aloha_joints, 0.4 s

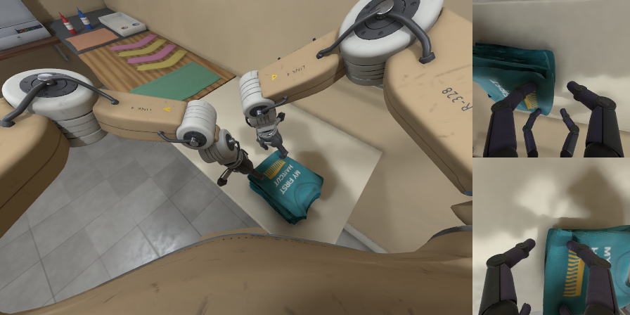R joints 104 -5 -132 85 -69 11 -45, 412 -193 893, 8 -34 -94, -76 -63 17, 52, tips 0 -35 146, 0 33 147. L joints 87 -5 -107 93 -48 -15 45, 339 -95 893, 14 -44 -89, 75 63 -20, 52, tips 0 35 146, 0 -34 147. Torso joints 537. Base. Head -7 57. Camera 89 -9 1392, 53 -7 -84, -12 -99 0
[1.526, -0.079, -1.867, 1.619, -0.834, -0.261, 0.789, 0.41, 0.000, 0.035, 0.146, 0.000, -0.034, 0.147, 1.815, -0.082, -2.300, 1.483, -1.199, 0.195, -0.791, 0.41, 0.000, -0.035, 0.146, 0.000, 0.033, 0.147, 0.537, 0.000, 0.000, 0.000, -0.122, 1.002]

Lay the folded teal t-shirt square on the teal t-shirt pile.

[1.561, -0.105, -1.863, 1.633, -0.889, -0.285, 0.826, 0.50, 0.000, 0.040, 0.146, 0.000, -0.040, 0.147, 1.837, -0.048, -2.277, 1.534, -1.181, 0.154, -0.761, 0.49, 0.000, -0.040, 0.146, 0.000, 0.039, 0.147, 0.537, 0.000, 0.000, 0.000, -0.122, 1.002]
